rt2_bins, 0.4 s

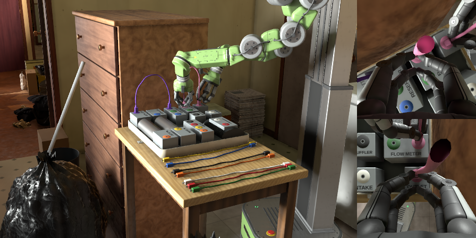R 469 -122 110, 44 15 -89, 35 -94 1, 3, tips 19 -9 147, 18 10 147, -18 5 146, -18 -6 146. L 568 -76 110, -8 -46 -89, -99 17 0, 2, tips 19 9 145, 18 -9 146, -18 -5 146, -18 5 146. Base. Camera 778 1775 636, -9 -95 -31, -100 10 0

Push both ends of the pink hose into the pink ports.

0 127 128 129 128 128 128 250 128 118 131 128 141 132 128 143 132 128 114 132 128 129 129 128 128 128 255 128 144 135 128 107 139 128 104 140 128 153 140 128 128 128
